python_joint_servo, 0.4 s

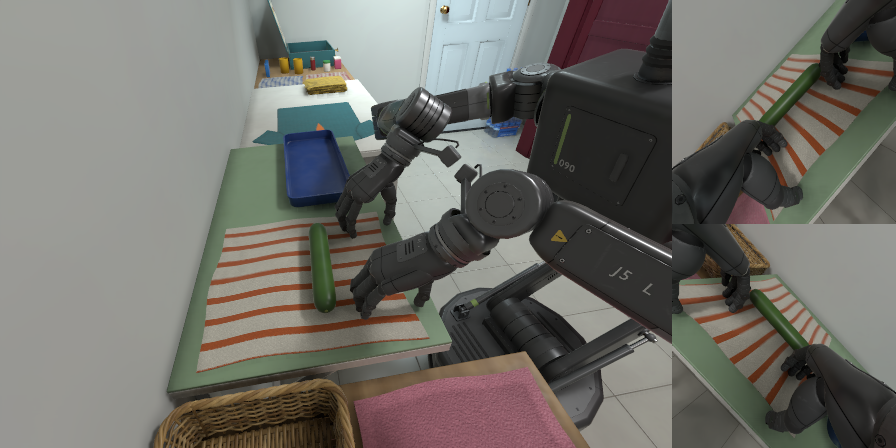R joints 84 30 -63 115 48 -98 63, 520 -74 879, 0 0 -100, 99 11 0, 62, tips 15 8 124, 21 85 126, 4 85 125, -13 86 122, -27 88 109. L joints 100 42 -83 109 66 -70 47, 548 100 879, 0 0 -100, -91 40 0, 62, tips 15 -8 125, 21 -85 125, 4 -86 125, -12 -86 122, -28 -88 109. Torso joints 169. Base. Camera 695 354 1264, -19 -75 -64, -96 28 -5
right.servo_j([1.461, 0.528, -1.099, 2.000, 0.838, -1.714, 1.105])
right.gripper.move(0.062)
right.move_thumb(0.015, 0.008, 0.124)
right.move_index(0.021, 0.085, 0.126)
right.move_middle(0.004, 0.085, 0.125)
right.move_ring(-0.013, 0.086, 0.122)
right.move_little(-0.027, 0.088, 0.109)
left.servo_j([1.747, 0.725, -1.440, 1.896, 1.149, -1.222, 0.813])
left.gripper.move(0.062)
left.move_thumb(0.015, -0.008, 0.125)
left.move_index(0.021, -0.085, 0.125)
left.move_middle(0.004, -0.086, 0.125)
left.move_ring(-0.012, -0.086, 0.122)
left.move_little(-0.028, -0.088, 0.109)
torso.move(0.169)
base.move(0.000, 0.000, 0.000)

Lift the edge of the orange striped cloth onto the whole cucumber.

right.servo_j([1.459, 0.526, -1.101, 1.994, 0.834, -1.710, 1.103])
right.move_index(0.021, 0.086, 0.126)
left.servo_j([1.743, 0.729, -1.440, 1.898, 1.146, -1.218, 0.812])
left.gripper.move(0.063)
left.move_index(0.021, -0.086, 0.125)
left.move_little(-0.027, -0.089, 0.109)
